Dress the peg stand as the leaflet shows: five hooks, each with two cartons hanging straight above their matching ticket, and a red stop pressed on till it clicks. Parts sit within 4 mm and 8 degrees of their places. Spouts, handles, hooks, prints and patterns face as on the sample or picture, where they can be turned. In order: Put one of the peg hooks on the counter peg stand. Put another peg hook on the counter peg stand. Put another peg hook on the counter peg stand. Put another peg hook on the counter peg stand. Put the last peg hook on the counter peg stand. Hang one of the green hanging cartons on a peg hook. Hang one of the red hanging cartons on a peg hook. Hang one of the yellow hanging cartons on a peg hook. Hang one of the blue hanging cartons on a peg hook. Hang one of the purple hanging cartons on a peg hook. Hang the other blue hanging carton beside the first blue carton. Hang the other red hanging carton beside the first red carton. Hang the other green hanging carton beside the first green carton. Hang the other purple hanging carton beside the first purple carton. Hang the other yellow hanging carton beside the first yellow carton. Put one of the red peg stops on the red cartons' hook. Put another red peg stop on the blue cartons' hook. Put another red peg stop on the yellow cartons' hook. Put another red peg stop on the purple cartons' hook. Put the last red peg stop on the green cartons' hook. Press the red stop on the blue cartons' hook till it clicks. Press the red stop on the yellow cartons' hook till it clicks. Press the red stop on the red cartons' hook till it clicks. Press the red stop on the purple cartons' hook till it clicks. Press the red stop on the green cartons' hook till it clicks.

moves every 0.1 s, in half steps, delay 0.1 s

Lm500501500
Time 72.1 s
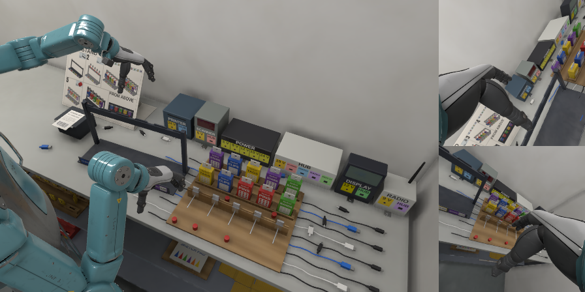C544 R468666370500600500574500568096t515488623i521606624m504606625e438674311 L438642464500600500427500432096t515512623i521394624m504394625e356622469

R502502507t500506501i500494501m500494500 L497504500t500494501i500506501m500506500
R506508517501500499500t500511501i500489501m500488500 L490510499501500499500t500489501i500511501m500512500
R515516537504500496500t500511501i500488501m500488500 L480522498504500496500t500488501i500512501m500512500
R522526558507500493500t500512500i500488500m500488500 L467536496506500494500t500487500i500512500m500512500
R527532573508500491500t500512500i500489500m500488500 L457550495507500493500t500488500i500511500m500512500
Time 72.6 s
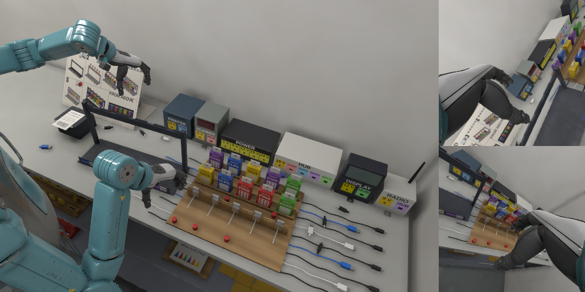C544 R472670377503600502574497568077t515501624i521592626m504593625e437675313 L434646463503600503427504432075t515499625i521408626m504408625e351625470

R531536583508500491500t500512500i500489500m500488500 L448560494508500491500t500488500i500511500m500512500
R533536587510500490500t500506500i500497500m500498500 L443564492508500491500t500494500i500503500m500502500
R533538587511500488500t501523498i500486499m500493499 L443566492508500491500t501477497i500513499m500507499
R531536583510500490500t500503500i500497500m500496500 L449560492508500491500t500497500i500503500m500504500
R528534577508500491500t501511499i500491499m500493499e513492524 L455552492508500491500t500487498i500510499m500508499
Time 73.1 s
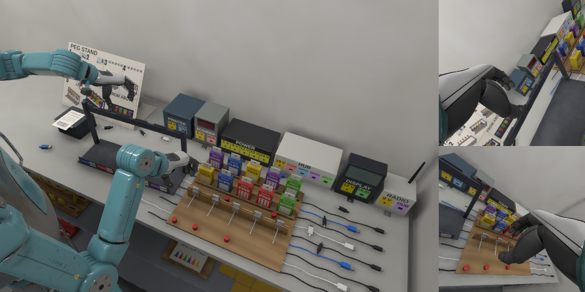C544 R480680400511599509573486567042t516522624i521576625m504580625e436675322 L421662462511599511427515433041t516478623i521424625m504420625e332636471

R522524560508500491500t499493500i500503500m500499500e521488512 L466540495506500494500t499508501i500497500m500501500
R516516538i500503500 L479528496503500497500
R507508518 L489514497
R502502507503500500500
hold
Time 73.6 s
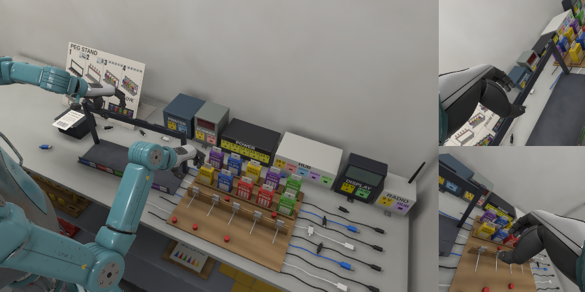C544 R484683409514598513572481566049t515515624i521579625m504579625e439673325 L415669461514598513428520433049t515485624i521421625m504421625e325638470

hold
hold
Re521492487
Re552476472
Re572464463
Re574456466
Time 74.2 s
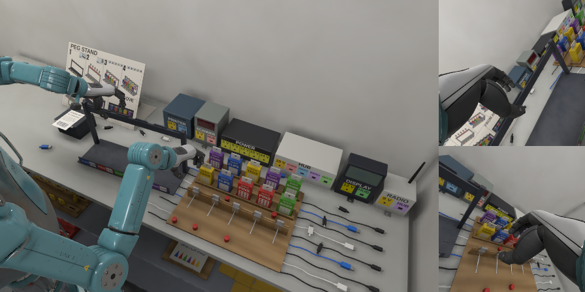C544 R484683409515598513572480566049t515515624i521579625m504579625e448669320 L415668461514598513428519433049t515485624i521421625m504421625e325638470

Re570450471
R500500500500498500500e565444476
Re560442481
Re556440488
Re552438492
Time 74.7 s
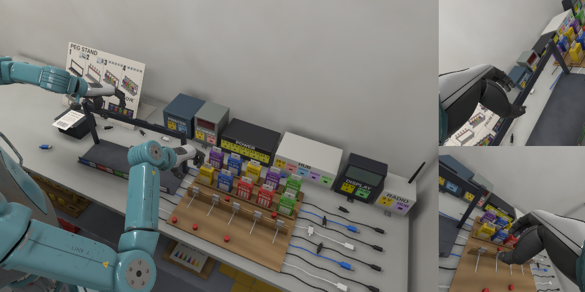C544 R484683409515598513572480567049t515515624i521579625m504579625e464654314 L415669461514598513428519433049t515485624i521421625m504421625e325638470

Re547438495
R500500500e541438501
Re537438505
Re524454504
R500500500
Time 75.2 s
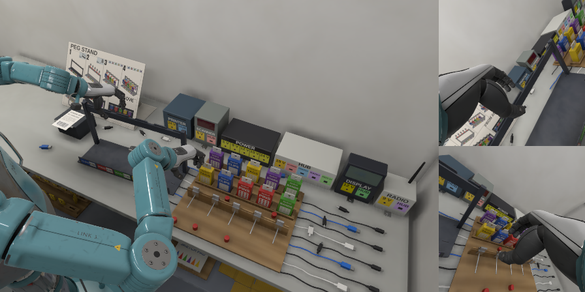C544 R484683409515598514572480567049t515515624i521579625m504579625e474639314 L415669461514598513428519433049t515485624i521421625m504421625e325638470

hold
hold
hold
hold
Re504504501 L500498500e501500504
Le504502507
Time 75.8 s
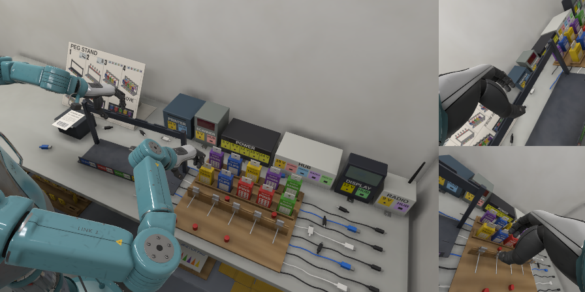C544 R484683409515598514572480567049t515515624i521579625m504579625e475639314 L415668461514598513428520433049t515485624i521421625m504421625e325638470

hold
R500496500e504508501 Le503510503
Re506514503 Le504516504
Re509518503 Le507518507
Re509516503 Le509516508
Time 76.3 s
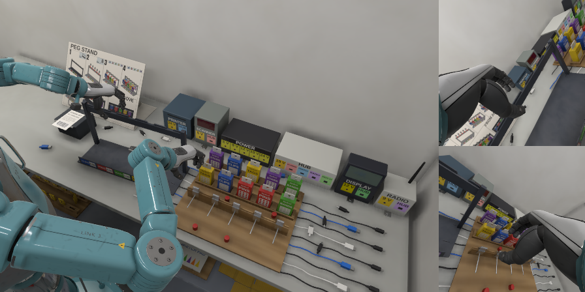C544 R484683409515598514572480567049t515515624i521579625m504579625e476642314 L415668461514598513428520433049t515485624i521421625m504421625e326641472

Re510518504 Le509518508
Re509520506 L500498500e509518508
Re509522506 L500498500e511520508
Re511522505 Le513522510
Re513524507 L500500500500500500500e514524511
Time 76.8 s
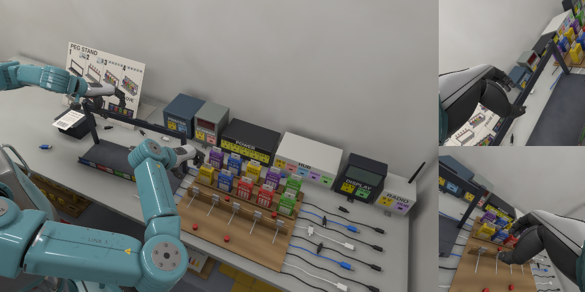C544 R484683409515598514572480567049t515515624i521579625m504579625e479648315 L415668461514598513428519433049t515485624i521421625m504421625e329646474

Re511524508 Le514524511
Re511524508 Le517524511
R500498500e513526510 Le519524510
Re512526511 Le520526511
Re512526511 Le520524511
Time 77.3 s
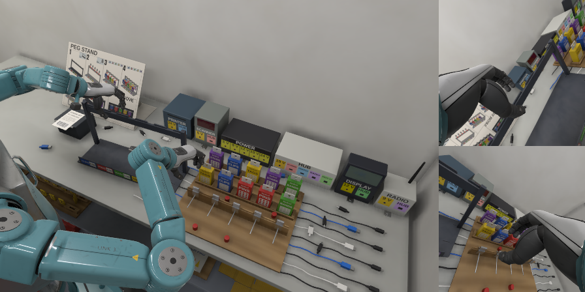C544 R484683409515598514572480567049t515515624i521579625m504579625e482654317 L415668461514598513428520433049t515485624i521421625m504421625e334653477

Re512526511 Le520522511
Re513524513 Le521522510
Re512524514 Le523522511
Re512526514 Le523522511
Re513524515 Le524520509
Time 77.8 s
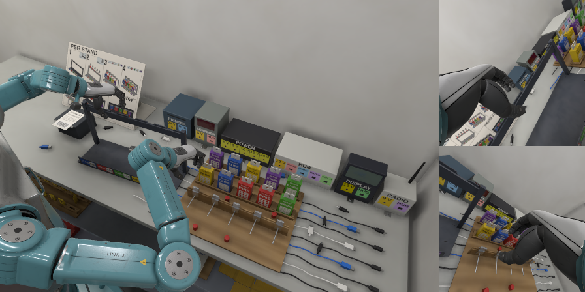C544 R484683409515598514572480567049t515515624i521579625m504579625e485661320 L415668461515598513428520433049t515485624i521421625m504421625e340659480

Re513524515 Le526520511
Re513524518 Le526522511
Re513526518 Le527520509
Re513524518 Le521510512
Re513524518 Le514498514
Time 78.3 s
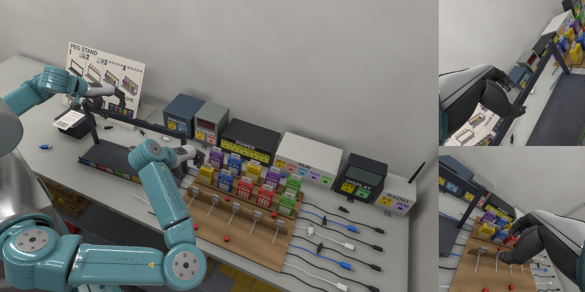C544 R484683409515598514572480567049t515515624i521579625m504579625e488668324 L415668461515598513428520433049t515485624i521421625m504421625e346664483

Re512524520 Le509494514
Re512522520 Le507494513
Re512520520 Le506496511
Re512520520 Le507496510
Re513520521 Le507498510
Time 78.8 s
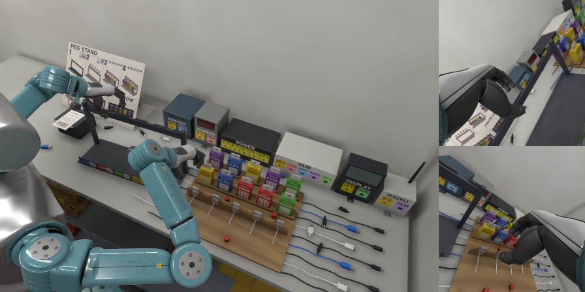C544 R484683409515598514572480567049t515515624i521579625m504579625e492674329 L415668461514598513428520433049t515485624i521421625m504421625e348662486

R500502500e512518520 L500502500e507500507
Re509514517 Le504500504
Re506512514 Le503500503
R500502500e506510511 Le503500503
Re504508510
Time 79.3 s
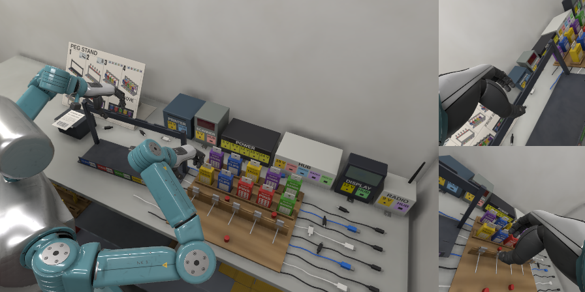C544 R484683409515598514572480567049t515515624i521579625m504579625e494678333 L415668461514598514428520433049t515485624i521421625m504421625e350662487

hold
Re502506507 L500502500e499500501
hold
hold
hold
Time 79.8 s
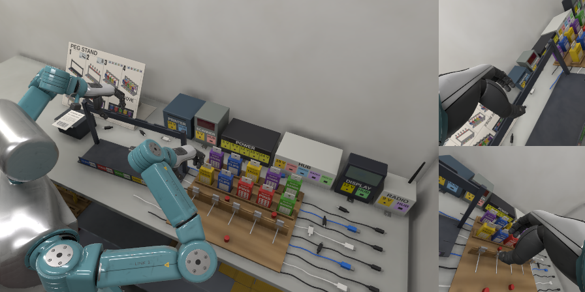C544 R484683409515598514572480567049t515515624i521579625m504579625e495679334 L415668461514598513428520433049t515485624i521421625m504421625e350662487

hold
hold
L503502500
L508502497499498501500
L515502493496494504500e513482496
L528506485490490507500e527468487
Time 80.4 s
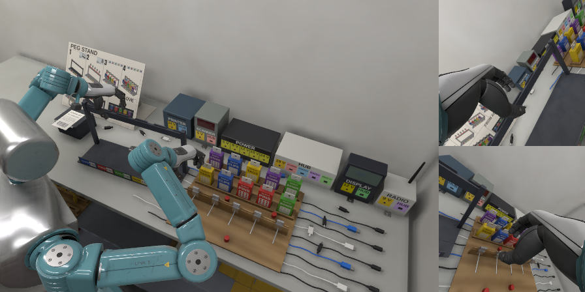C544 R484683409515598514572480567049t515515624i521579625m504579625e495679334 L416669461513598513428519433049t515485624i521421625m504421625e352661487

L539508480486484512500e542464482
L546508475485482513500e551460477
L545508477487484513500e548466477
L532508484490488510500e535476481
L518504490493492504500e518486490
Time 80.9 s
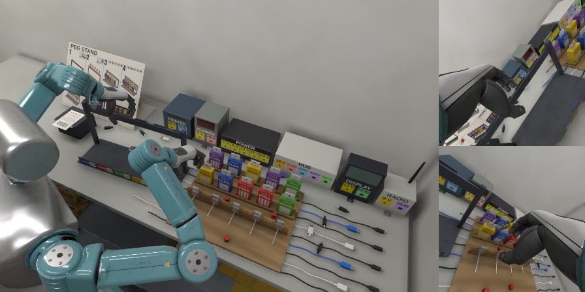C544 R484683409515598514572480567049t515515624i521579625m504579625e495679334 L426671455501600502437503422049t515485624i521421625m504421625e363652481

L508502494e504492496
hold
hold
hold
B500498501
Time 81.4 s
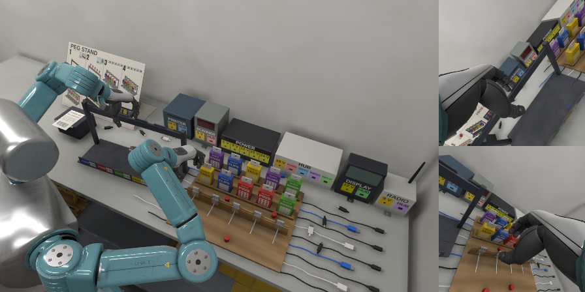C544 R484683409515598514572480567049t515515624i521579625m504579625e495679334 L428671454501600500439501421049t515485624i521421625m504421625e363651481

B500491502
B501482505
B502472507
B503463510
B503455512
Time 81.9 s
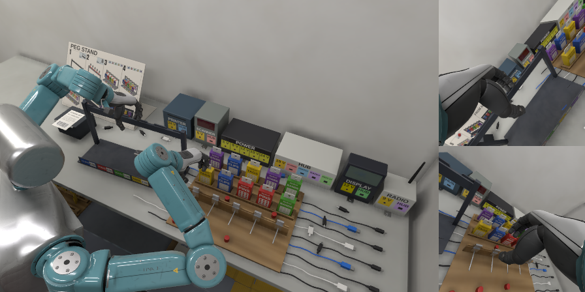C544 R491683404514598514570480568049t515515624i521579625m504579625e503679329 L434671448501600500441501419049t515485624i521421625m504421625e369651473

B503448514
B504442515
B504438516
B504435517
L500500500499500501500 B505433518
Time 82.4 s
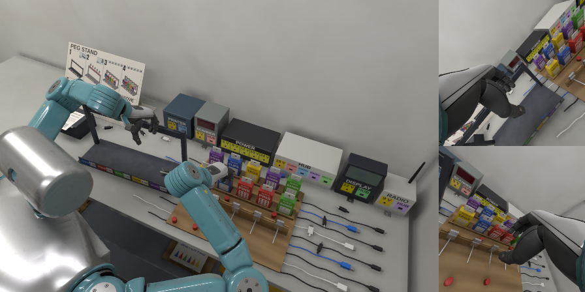C544 R511683390513598515566480572049t515515624i521579625m504579625e528679316 L452671430501600500446501416049t515485624i521421625m504421625e385651451

B505432518
B505433517
B505436517
B504440516
B503444515
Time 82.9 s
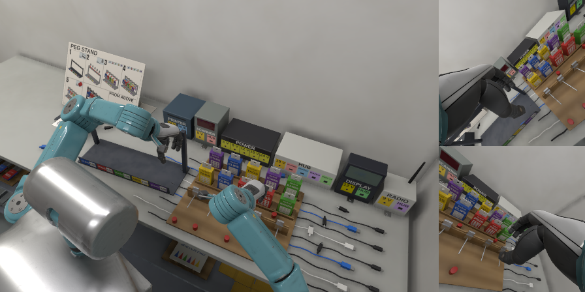C544 R536683375512598516561480577049t515515624i521579625m504579625e557679303 L473671411500600500451500413049t515485624i521421625m504421625e406651429

B503450513
R500500500 B503458511
B503466509
B502474507
B501484505
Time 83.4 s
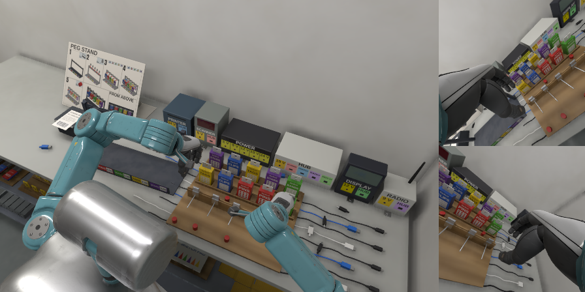C544 R551684367512598516558480579049t515515624i521579625m504579625e575679296 L487671401500600500455500411049t515485624i521421625m504421625e419651416

B500493502
hold
hold
hold
hold
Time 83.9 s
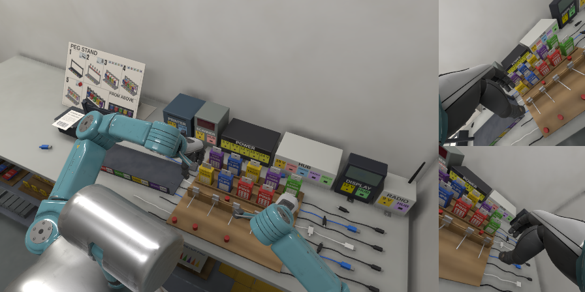C544 R552683367512598516558480579049t515515624i521579625m504579625e576679295 L488671400500600500455500411049t515485624i521421625m504421625e420651414

hold
R502506507499498501500t500503500i500498500m500498500 L506510503t500497500i500502500m500502500
R506514514496494501500t500508500i500492500m500493500e501498496 L513522507t500491500i500508500m500507500e499500501
R513528529493490504500t500512500i500488500m500489500e503494491 L527544515t500487500i500512500m500511500e497496500
R518538542490486504500t500511500i500488500m500489500e501504496 L539560521t500488500i500512500m500511500e499494499
R521550553487482507500t500503500i500499500m500496500 L546574525t501496499i500502500m500501500e507498498
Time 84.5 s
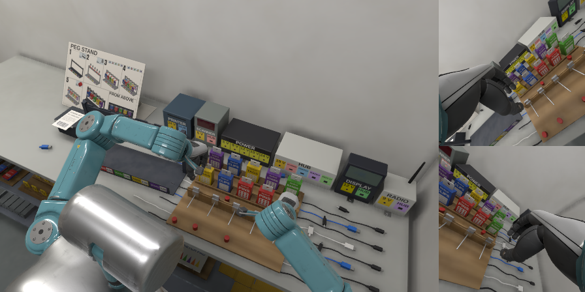C544 R554689372508599512553485584028t515525624i521568625m504569625e576679295 L493679403500600500455500410027t515474625i521432625m504431625e420650414

R524556559487480507500t501510498i500492498m500497499 L547580526t502481494i500512496m500506498e517514500
R522558558487480507500t500499500i500497500m500499500 L549582527t500497500i500504500m500504500e526532505
R519556552489482506500t500502501i500496501m500496501 L547582526m500503501e533538504
R516552541492486506500t500500501i500500501e488528521 L540576522t500504501i500497501m500499501
R510548527494492503500t502518495i499489496m500494498e490530513 L530568515t502481493i499512496m500506498
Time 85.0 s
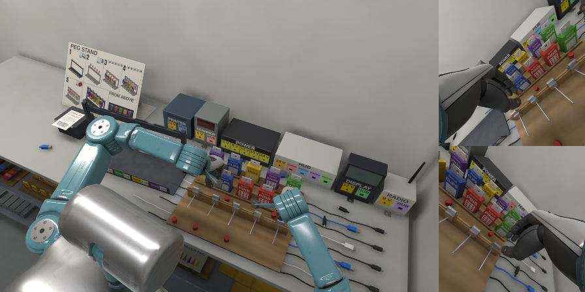C544 R559703386501600501539499592020t515529624i521564626m504565626e574685300 L505701410500600500455499411017t515468624i521437625m504435625e426657415

R504542513499496501500t500501500i500499500m500499500 L516556507t500502500i500500501m500502500
R501532504 L506544503t499506502i500497501
R500522500500500500500 L503530500
R500512500i500502500 L500518500
R500506500
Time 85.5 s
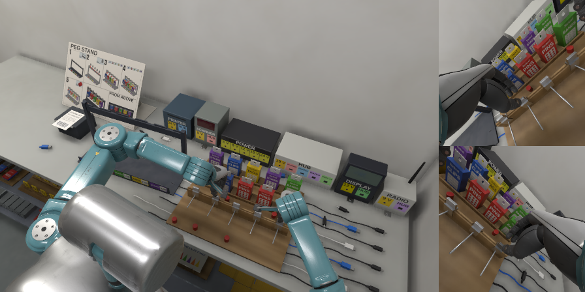C544 R560711387500600500537500593017t515531624i521562626m504563626e573690300 L508711411500600500455500411017t515469624i521437625m504437625e428663416

hold
L500500500
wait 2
R500504500 L500504500500498500500
R500510500 L499510501
R500520500 L499518501
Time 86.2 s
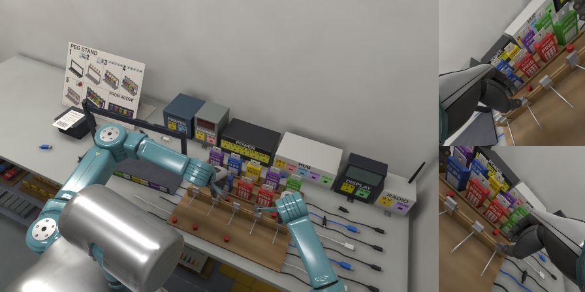C544 R560712387500600500537500593018t515530624i521563625m504563626e573690300 L508712411500600500456500410017t515469624i521437625m504437625e428664416

R500524500 L499524501
R500524500 L500526500
R500522500 L500522500
R500516500 L500514500
R500510500 L500508500
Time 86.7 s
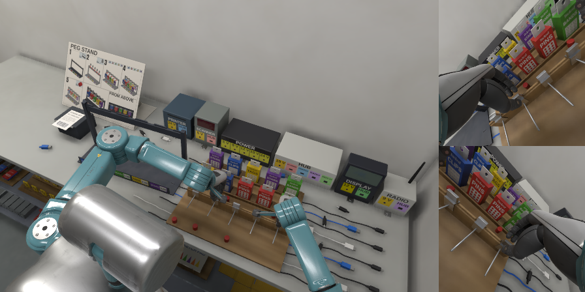C544 R560718387500600500537500593018t515530624i521563625m504563626e573693299 L507718411500600500456500410017t515469624i521437625m504437625e428667416

L500504500
hold
hold
Rt500503500i500498500m500497500 Lt500497500i500502500m500502500
Rt500505500i500496500m500495500 Lt500495500i500504500m500505500
Rt500505500i500496500m500494500
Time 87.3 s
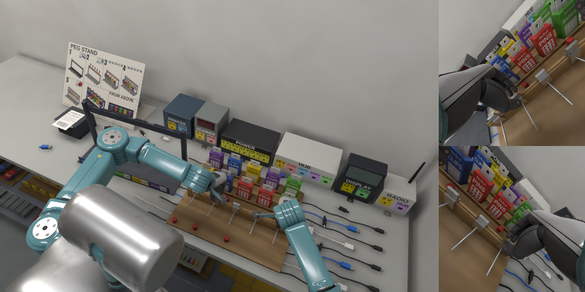C544 R560719387500600500537500593016t515531624i521562625m504562626e573694299 L507718411500600500456500410015t515468624i521437625m504438625e428667416

Rt500505500i500495500m500494500 Lt500496500i500504500m500505500
Rt500504500i500495500m500494500 Lt500496500i500504500m500505500
Rt500504500i500495500m500494500 Lt500496500i500504500m500505500
Ri500495500m500499499 Lt500496500i500504500m500505500
Rt500503499i500498499m500498499 Lt500501500i500504500m500500499
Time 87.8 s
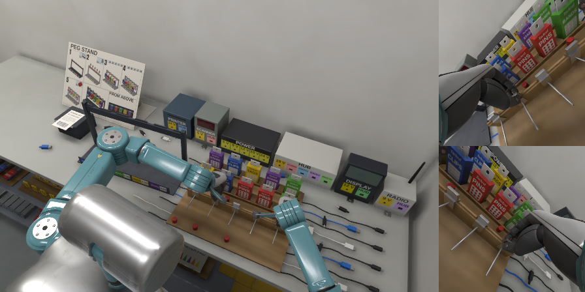C544 R560719387500600500537500593004t515537625i521556626m504554626e573693299 L507718411500600500456500410003t515463625i521443625m504445626e428667416

Rt501508497i500496498m500497498 Lt500497499i500501500m500502499
Rt501513496i499493497m500495498 Lt501492497i500503498m500503498
Rt501513495i499492497m500495497 Lt501486495i500505497m500505498
Rm500494498 Lt501485495i500507497
Lt501487496
